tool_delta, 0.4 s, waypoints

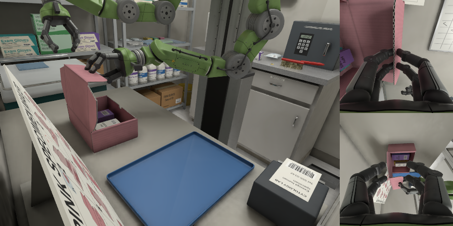R -371 150 766, 30 88 -38, 78 0 62, 44, tips 18 -30 146, 18 30 146, -18 30 147, -18 -31 146. L -233 191 626, -77 15 -62, -12 -99 -9, 0, tips 18 5 145, 18 -7 147, -18 -7 147, -18 6 145. Base. Camera 1279, 2 46 89, 100 -5 0

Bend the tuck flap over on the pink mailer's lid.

R500500500500500500499t500500500i500500500m500500500r500500500 L501530472531500500500t500501500i500498500m500498500r500502500 B500500500
